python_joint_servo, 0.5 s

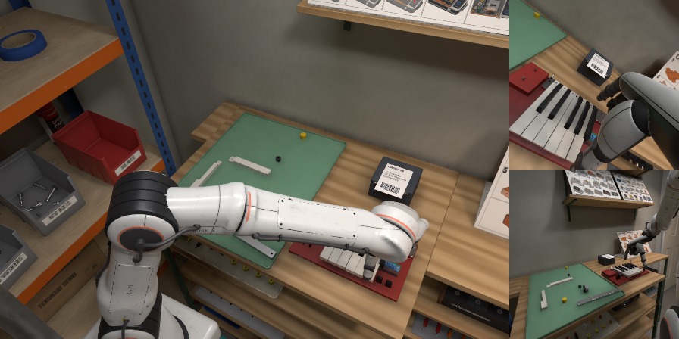R joints 57 14 101 28 57 -92, 485 -412 970, 3 2 -100, 100 -6 3, 100, tips 21 -16 175, 21 148 176, 9 63 97, -14 57 85, -30 56 77. Torso joints 443. Base. Camera -86 -450 1801, 58 38 -71, 47 -88 -9
arm.servo_j([0.988, 0.250, 1.761, 0.483, 0.987, -1.611])
arm.gripper.move(0.100)
arm.move_thumb(0.021, -0.016, 0.175)
arm.move_index(0.021, 0.148, 0.176)
arm.move_middle(0.009, 0.063, 0.097)
arm.move_ring(-0.014, 0.057, 0.085)
arm.move_little(-0.030, 0.056, 0.077)
torso.move(0.443)
base.move(0.000, 0.000, 0.000)

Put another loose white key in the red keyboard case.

arm.servo_j([0.979, 0.230, 1.768, 0.470, 0.994, -1.592])
arm.move_index(0.021, 0.148, 0.177)
arm.move_middle(0.009, 0.062, 0.105)
arm.move_ring(-0.014, 0.057, 0.092)
arm.move_little(-0.030, 0.056, 0.083)
